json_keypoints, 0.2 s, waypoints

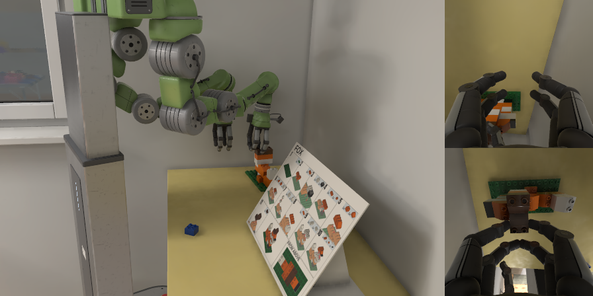R 498 25 131, -13 3 -99, -27 -96 0, 25, tips 18 -20 146, 18 21 146, -18 6 141, -18 -4 141. L 406 125 130, 0 -1 -100, 28 96 -1, 42, tips 19 29 147, 18 -29 147, -18 -29 147, -18 29 147. Base. Camera -371 -1210 654, 48 82 -33, 87 -50 1
{"right": {"points": [513.5, 21.1, 249.7, 504.1, 46.8, 130.7, 491.9, 3.5, 130.9], "thumb": [17.7, -19.6, 145.6], "index": [18.4, 21.3, 145.8], "middle": [-18.4, 6.2, 140.8], "ring": [-18.4, -3.9, 140.6]}, "left": {"points": [406.9, 125.3, 250.4, 415.2, 154.6, 130.2, 397.5, 94.7, 130.6], "thumb": [18.7, 29.1, 146.8], "index": [18.4, -29.3, 146.8], "middle": [-18.4, -28.9, 146.9], "ring": [-18.4, 28.9, 147.0]}, "base": [0.0, 0.0, 0.000]}

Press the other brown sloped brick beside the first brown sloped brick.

{"right": {"points": [514.7, 20.8, 246.4, 504.0, 46.4, 127.5, 491.9, 2.9, 127.8], "thumb": [17.7, -20.6, 145.5], "index": [18.4, 22.3, 145.8], "middle": [-18.4, 7.2, 140.8], "ring": [-18.4, -4.9, 140.6]}, "left": {"points": [407.8, 125.5, 250.2, 416.0, 155.0, 130.0, 398.3, 94.8, 130.4], "thumb": [18.7, 29.2, 146.8], "index": [18.4, -29.0, 146.8], "middle": [-18.4, -28.5, 147.0], "ring": [-18.4, 28.4, 147.0]}, "base": [0.2, 0.0, 0.000]}
